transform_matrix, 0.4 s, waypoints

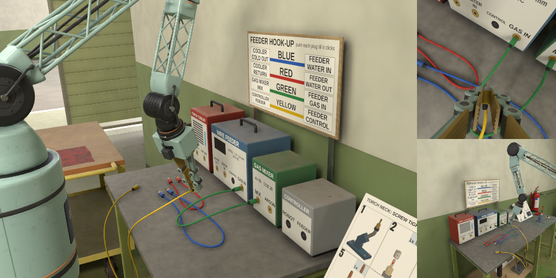R 573 173 130, 33 18 -92, 46 -89 -1, 16. Camera 117 -1075 726, 37 88 -31, 92 -40 -5
matrix: 0.825 0.456 0.334 0.573 0.417 -0.890 0.185 0.173 0.382 -0.013 -0.924 0.130; gripper: 0.016

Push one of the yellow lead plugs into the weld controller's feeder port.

matrix: 0.879 0.264 0.396 0.617 0.242 -0.964 0.105 0.033 0.410 0.004 -0.912 0.128; gripper: 0.000
